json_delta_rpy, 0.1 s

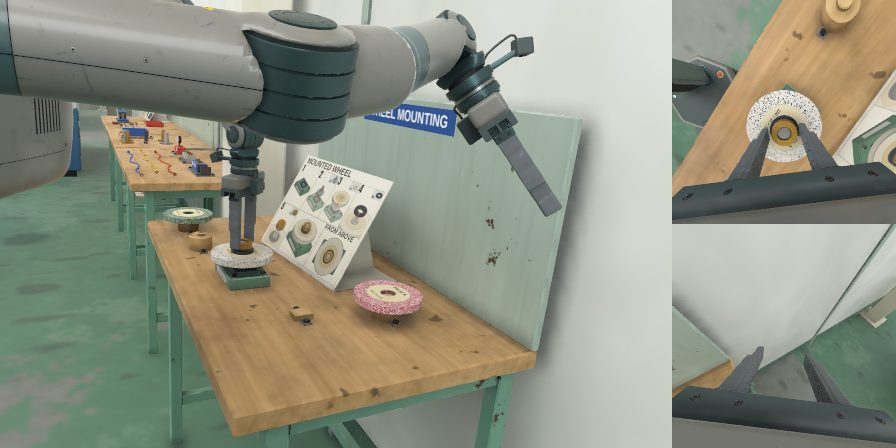R 819 109 352, 64 -10 -77, -16 -99 0, 74. L 274 563 99, 0 0 -100, 26 96 0, 55. Base. Camera 569 -632 490, -6 96 -26, 99 8 7

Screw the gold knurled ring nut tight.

{"left": {"position": {"x": -0.5, "y": -0.3, "z": 0.0}, "rotation": {"roll": 0.0, "pitch": -0.1, "yaw": 11.8}}}
